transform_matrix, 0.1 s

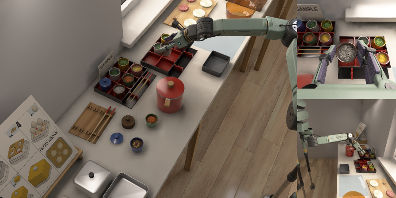R 882 -141 159, 69 2 -72, 3 -100 0, 54. Base. Camera 335 884 1247, 32 -52 -79, -84 -54 1
matrix: 0.719 0.034 0.694 0.882 0.023 -0.999 0.025 -0.141 0.695 -0.002 -0.719 0.159; gripper: 0.054
base: 0.000 0.000 0.000

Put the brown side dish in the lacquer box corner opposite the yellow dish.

matrix: 0.718 0.035 0.695 0.883 0.025 -0.999 0.025 -0.144 0.696 -0.001 -0.718 0.110; gripper: 0.045
